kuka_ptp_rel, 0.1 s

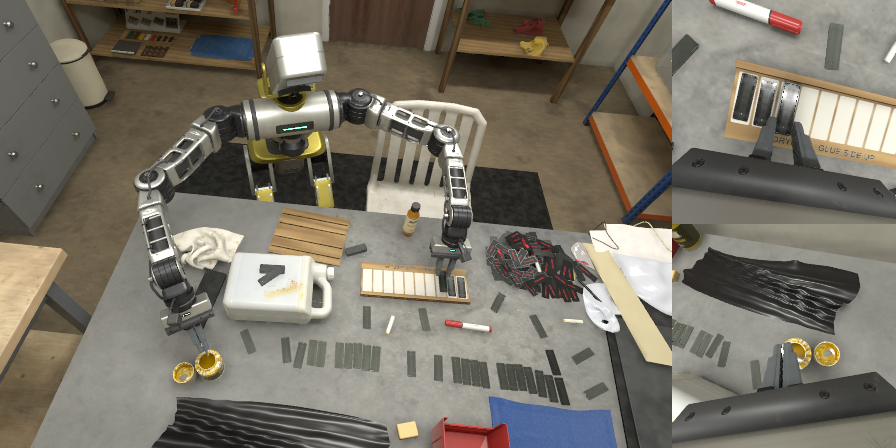R joints 91 44 -86 55 91 -58 -2, 684 -345 851, 57 15 -80, 22 -97 -3, 1. L joints 81 55 -85 72 -94 69 -1, 577 367 751, 29 -9 -95, -31 -95 0, 23. Torso joints 240. Base. Camera 1090 -158 1848, -56 18 -81, 25 97 4

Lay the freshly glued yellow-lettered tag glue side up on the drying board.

R: PTP_REL {A1 -0.30, A2 -0.32, A3 0.20, A4 -0.93, A5 0.22, A6 0.15, A7 -0.74}
R: GRIP(0.2)
L: GRIP(0.0)
